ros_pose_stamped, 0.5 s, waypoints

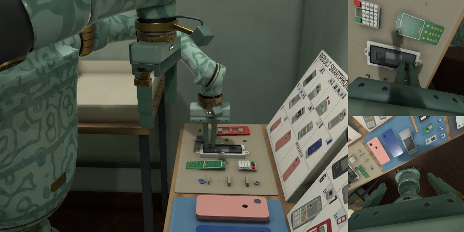R 432 -58 308, 0 0 -100, 0 -100 0, 110. L 418 374 27, 1 0 -100, -97 -23 -1, 9. Base. Camera 674 -682 575, -30 87 -39, 95 32 -2
right_pose: {position: {x: 0.4324, y: -0.0575, z: 0.3085}, orientation: {x: 1.000, y: 0.000, z: -0.001, w: 0.000}}
right_gripper: {position: 0.1100}
left_pose: {position: {x: 0.4179, y: 0.3736, z: 0.0269}, orientation: {x: -0.786, y: 0.619, z: -0.003, w: 0.003}}
left_gripper: {position: 0.0088}
base: {forward: 0.0000, left: 0.0000, turn_left: 0.000}

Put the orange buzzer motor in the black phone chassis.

right_pose: {position: {x: 0.4324, y: -0.0576, z: 0.3084}, orientation: {x: 1.000, y: 0.000, z: 0.000, w: 0.000}}
left_pose: {position: {x: 0.4187, y: 0.3736, z: 0.0241}, orientation: {x: -0.786, y: 0.619, z: -0.003, w: 0.004}}
left_gripper: {position: 0.0128}
base: {forward: 0.0001, left: 0.0000, turn_left: 0.000}
